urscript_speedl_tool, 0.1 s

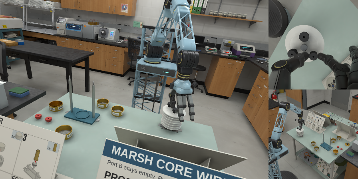R 281 450 771, 0 100 0, 32 0 -95, 24, tips 0 -25 175, 30 108 170, 0 23 177, -30 105 172. Base. Camera 619, 5 43 90, 99 -11 0

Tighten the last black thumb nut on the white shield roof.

speedl(in_tool([0.000, 0.000, 0.000, 0.00, 0.00, -1.50]), a=5)
rq_move(219)
set_thumb([0.000, 0.000, 0.000])
set_index([0.000, 0.000, 0.000])
set_middle([0.000, 0.000, 0.000])
set_ring([0.000, 0.000, 0.000])
set_base([0.000, 0.000, 0.00])
